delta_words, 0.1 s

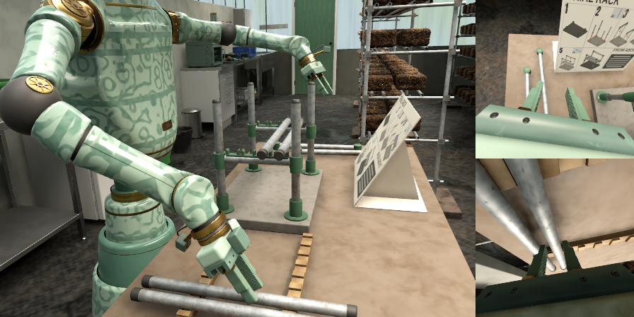R 8 439 595, 51 85 -15, 29 0 96, 30. L 333 218 1490, 50 81 -30, -52 0 -85, 44. Base. Camera 483, -1 30 95, 100 4 0

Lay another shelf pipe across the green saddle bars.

R right 9 down 14 near 2 tipaway 0 L right 0 B500500500
